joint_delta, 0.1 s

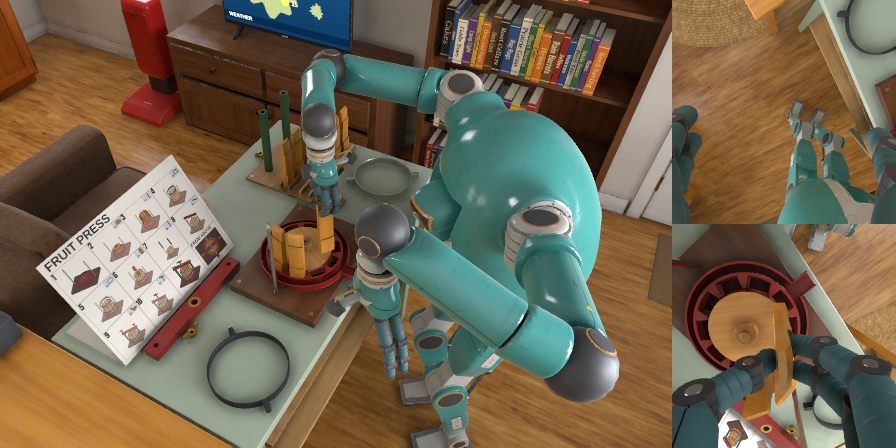R joints 93 50 -59 114 -81 97 155, 383 -76 235, -3 5 -100, -33 94 6, 5, tips 0 -12 144, 12 11 146, -12 10 146. L joints 100 98 -59 112 -64 107 -28, 359 358 367, 1 -1 -100, 34 -94 1, 126, tips 0 75 145, 12 -74 147, -12 -74 147. Torso joints 472. Base. Camera 490 851 1129, -10 -69 -71, -99 14 0

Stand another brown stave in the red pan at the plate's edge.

R506453479440469490502495t500525486i500481491m500479489 L501500501501501500501500 B500500500
